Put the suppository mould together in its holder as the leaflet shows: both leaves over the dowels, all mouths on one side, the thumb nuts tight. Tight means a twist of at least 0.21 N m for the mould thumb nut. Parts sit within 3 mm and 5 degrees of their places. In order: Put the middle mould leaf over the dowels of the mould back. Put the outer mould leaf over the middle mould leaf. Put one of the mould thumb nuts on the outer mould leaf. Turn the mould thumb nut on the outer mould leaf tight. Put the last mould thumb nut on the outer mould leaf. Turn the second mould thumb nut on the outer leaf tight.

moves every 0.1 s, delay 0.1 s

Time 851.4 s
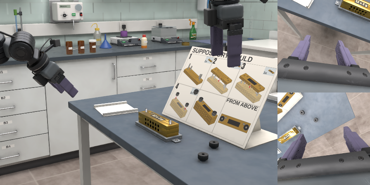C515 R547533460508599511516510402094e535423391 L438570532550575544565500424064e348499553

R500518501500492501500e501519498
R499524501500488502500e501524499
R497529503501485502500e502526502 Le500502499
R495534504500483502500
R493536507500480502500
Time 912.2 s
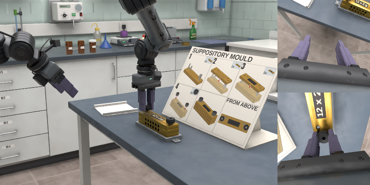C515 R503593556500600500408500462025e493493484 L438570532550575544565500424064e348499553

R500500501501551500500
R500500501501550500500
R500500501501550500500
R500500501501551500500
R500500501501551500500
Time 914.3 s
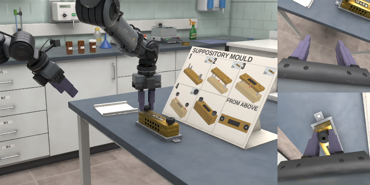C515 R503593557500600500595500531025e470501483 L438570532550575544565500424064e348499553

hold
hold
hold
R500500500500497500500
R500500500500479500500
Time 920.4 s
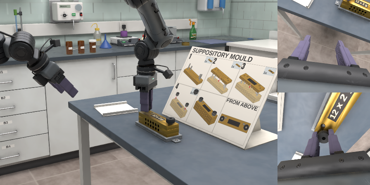C515 R503593556500600500444500417025e494488488 L438570532550575543565500424064e348499553

R499500501500550500500
R499500501500550500500
R500500501500551500500
R500500501500551500500
R500500501500551500500
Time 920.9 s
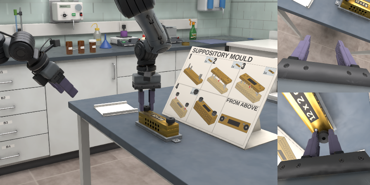C515 R503593556500600500400500500025e492495482 L438570532550575543565500424064e348499553

R500500501501551500500
R500500501501551500500
R500500501500551500500
R500500501501550500500
R500500501501550500500
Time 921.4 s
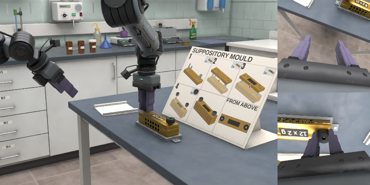C515 R502593556500600500445500584025e484502477 L438570532550575544565500424064e348499553

R500500501500551500500
R500500501500551500500
R500500501500550500500
R500500500500550500500
R500500500500551500500
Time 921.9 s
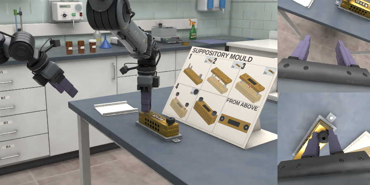C515 R502593557500600500539500592025e475503478 L438570532550575544565500424064e348499553

R500500500500551500500
R500500500500550500500
R500500500500547500500
R500500500500529500500
R500500500500509500500
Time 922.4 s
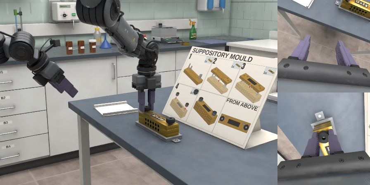C515 R503593557500600500595500532025e470500483 L438570532550575544565500424064e348499553

hold
hold
R500500500500499500512
hold
hold
hold
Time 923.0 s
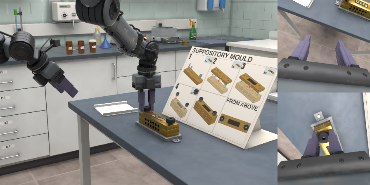C515 R503593557500600500595500531025e470500484 L438570532550575544565500424064e348499553

hold
hold
R500500500500497500500
R500500500500479500500e505506491
R500500500500459500500
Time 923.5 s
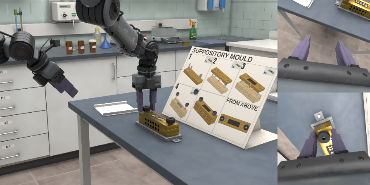C515 R502593557500600500590500544037e471501482 L438570532550575544565500424064e348499553

R501500499500450500500
R500500500500449500500
R500500500500449500500
R500500500500450500500
R500499500501450501500
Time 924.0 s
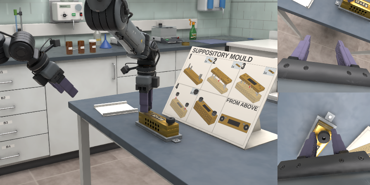C515 R502594556501600500523500597037e475503478 L438570532550575544565500424064e348500553

R500499501500450501500
R501500500500450500500e519493502
R500500501500450501500
R501501499500450501500
R500500500500450500500
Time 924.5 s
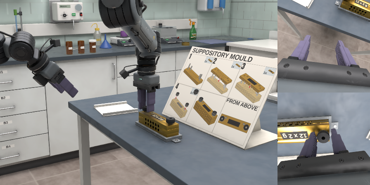C515 R503593557500600500425500566037e486500478 L438570532550575544565500424064e348499553

R500500500500450500500
R500500500500450501500
R500500500500450500500
R500500500500450500500
R500500500499450500500
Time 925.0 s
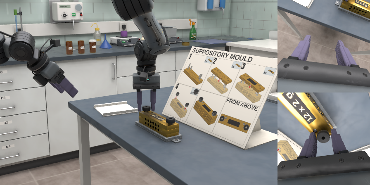C515 R502594557500600501401501484037e491495482 L438570532550575544565500424064e348499553

R501499500499450500500
R500499500500449500500
R500500500500449500500
R500500500500450500500
R499499501500450500500
